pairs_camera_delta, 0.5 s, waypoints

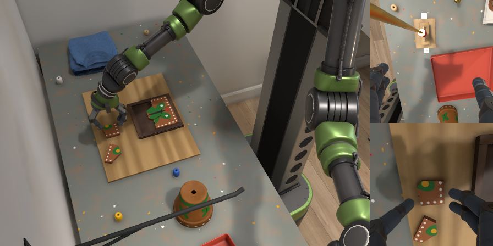R -258 -1 1427, 0 63 77, 93 -29 24, 54, tips 0 -36 146, 12 35 146, -12 35 147. L 242 365 871, -2 63 78, -98 16 -15, 126, tips 0 75 145, 12 -74 147, -12 -74 147. Base. Camera 1164, 0 -63 -77

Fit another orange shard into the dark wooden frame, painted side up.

R: position x=+0 y=+17 z=+19 rotation rx=+0.5 ry=+0.2 rz=-0.5 grip=-16 thumb thumb_x=+0 thumb_y=+7 thumb_z=+0 index index_x=+0 index_y=-5 index_z=+0 middle middle_x=+0 middle_y=-7 middle_z=+0 | base forward=+0 left=+0 turn_left=+0.0
